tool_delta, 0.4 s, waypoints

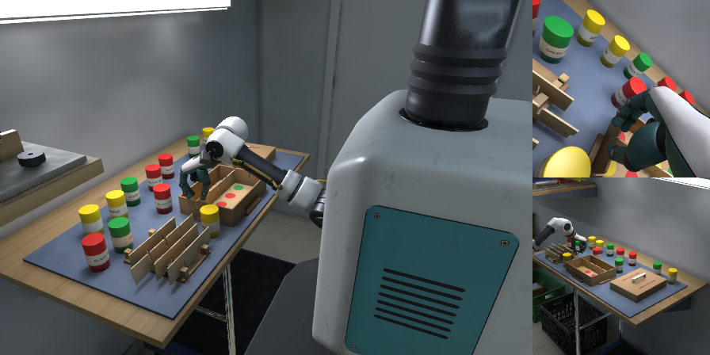R -192 501 851, -2 100 2, -93 -3 35, 23, tips 15 28 125, 24 66 125, 6 66 125, -10 40 66, -21 40 59. Base. Camera 603, 0 46 89, 100 -1 0

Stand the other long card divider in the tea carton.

R652493510504501505501t500500500i500500500m500500500r500500499l500499501 B500500500
